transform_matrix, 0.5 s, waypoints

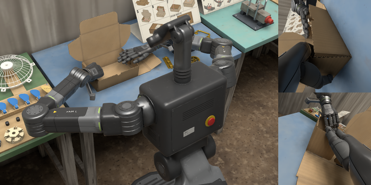R 525 -111 8, -9 50 -86, 7 87 49, 29, tips 53 105 73, 27 143 97, 4 154 102, -17 145 97, -45 123 83. L 546 122 33, 65 -7 -76, -2 99 -11, 28, tips 15 -25 125, 21 -70 126, 4 -67 125, -12 -63 121, -27 -65 109. Base. Camera -655 684 1211, 59 -41 -69, -55 -84 3
right matrix: -0.993 0.075 -0.088 0.525 0.021 0.866 0.499 -0.111 0.113 0.494 -0.862 0.008; gripper: 0.029; thumb: 0.053 0.105 0.073; index: 0.027 0.143 0.097; middle: 0.004 0.154 0.102; ring: -0.017 0.145 0.097; little: -0.045 0.123 0.083
left matrix: -0.763 -0.025 0.646 0.546 -0.089 0.994 -0.067 0.122 -0.640 -0.109 -0.761 0.033; gripper: 0.028; thumb: 0.015 -0.025 0.125; index: 0.021 -0.070 0.126; middle: 0.004 -0.067 0.125; ring: -0.012 -0.063 0.121; little: -0.027 -0.065 0.109
base: 0.000 0.000 0.000

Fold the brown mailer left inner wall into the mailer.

right matrix: -0.993 0.074 -0.089 0.527 0.022 0.873 0.487 -0.111 0.114 0.482 -0.869 -0.002; gripper: 0.032; thumb: 0.058 0.102 0.077; index: 0.027 0.142 0.097; little: -0.039 0.121 0.088
left matrix: -0.764 -0.025 0.644 0.547 -0.089 0.994 -0.067 0.122 -0.639 -0.108 -0.762 0.032; gripper: 0.025; thumb: 0.016 -0.027 0.124; index: 0.021 -0.069 0.125
